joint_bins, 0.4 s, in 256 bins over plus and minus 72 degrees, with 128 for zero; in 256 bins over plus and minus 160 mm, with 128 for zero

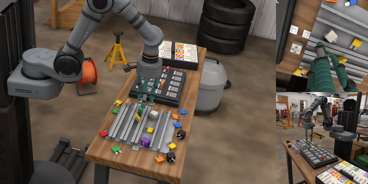R joints 25 -30 16 115 -15 56 -66, 518 -44 69, 2 0 -100, 82 -57 1, 44. Torso joints 732. Base. Camera 499 -1274 927, -1 83 -55, 99 8 11

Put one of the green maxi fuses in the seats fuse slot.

129 129 130 127 128 128 126 89 128 128 128 128
